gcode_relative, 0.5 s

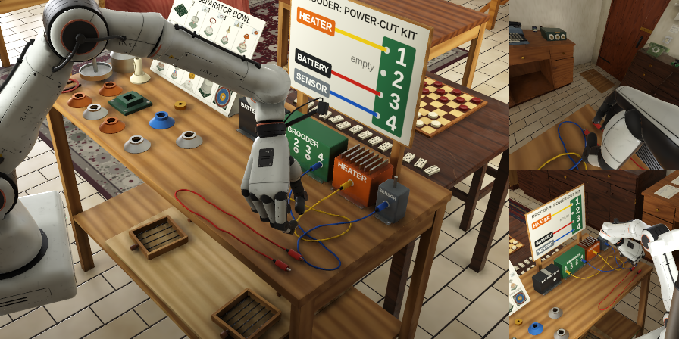R 658 -134 92, 33 -14 -93, -64 -76 -10, 11, tips 25 43 155, 25 90 156, 9 62 105, -14 57 94, -30 56 84. Base. Camera 235 -1037 951, 27 76 -59, 94 -34 0

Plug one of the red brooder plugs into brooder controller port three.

G91 G1 X-40.9 Y-5.0 Z-34.8 A-4.6 B1.0 C-19.2 S11.4
